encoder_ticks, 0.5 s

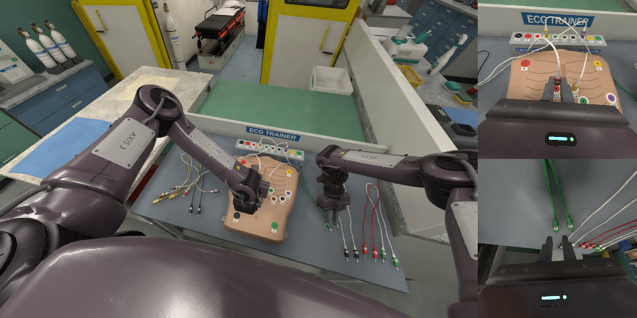R joints 84 22 -133 67 -80 21 -77, 405 -301 49, -50 -28 -82, 49 -87 0, 19. L joints 88 13 -129 110 -47 -70 -7, 482 27 128, 82 -8 -57, -10 -100 0, 12. Torso joints 816. Base. Camera 126 16 719, 58 16 -80, 26 -97 0
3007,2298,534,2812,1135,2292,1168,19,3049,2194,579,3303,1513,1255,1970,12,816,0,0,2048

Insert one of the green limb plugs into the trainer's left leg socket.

3007,2297,535,2813,1134,2292,1169,19,3044,2197,585,3305,1505,1250,1971,0,816,0,0,2048
